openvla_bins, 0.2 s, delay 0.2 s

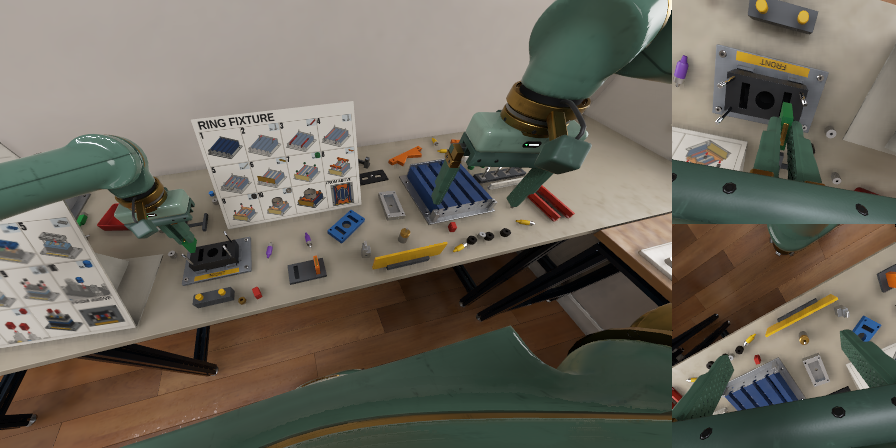R 221 -44 351, 0 61 79, -100 -3 2, 110. L -345 31 511, 1 61 79, -97 20 -14, 9. Base. Camera 550, 0 -61 -80

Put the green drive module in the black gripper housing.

128 128 128 128 128 128 255 127 135 137 128 128 128 0 128 128 128
